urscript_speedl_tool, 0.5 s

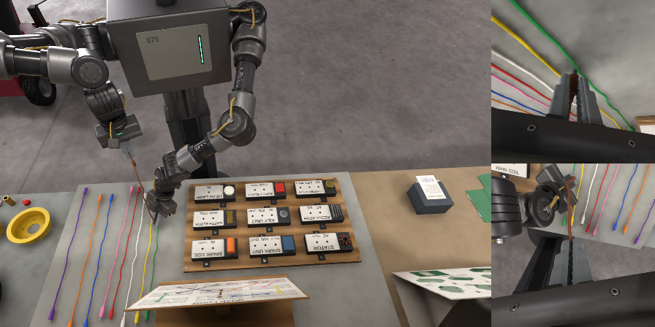R -349 683 573, 0 100 0, -88 0 -48, 2. L -329 1002 506, -32 87 -37, 75 0 -66, 11. Base. Camera 1032, 0 79 62, 100 0 0

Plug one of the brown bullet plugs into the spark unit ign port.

speedl(in_tool([0.000, 0.000, 0.000, 0.00, 0.00, 0.00]), a=5) # right
rq_move(254) # right
speedl(in_tool([-0.038, 0.074, -0.148, 0.02, 0.00, 0.03]), a=5) # left
rq_move(255) # left
set_base([0.000, 0.000, 0.000])
